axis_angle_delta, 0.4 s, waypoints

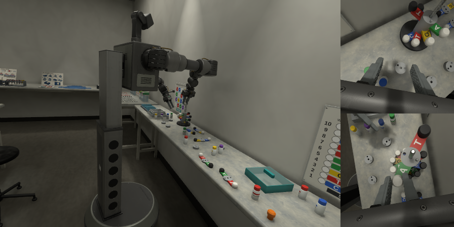R 551 44 220, 5 39 -92, 99 -14 0, 23. L 557 241 136, 33 -44 -84, -81 -59 -1, 58. Base. Camera -413 -1085 467, 57 79 -24, 82 -56 9

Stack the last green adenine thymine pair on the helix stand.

right position: 0.0 0.0 -6.9; rotation: 0.42 -0.88 -0.23 0.2; gripper: 1.4
left position: 0.0 0.0 0.0
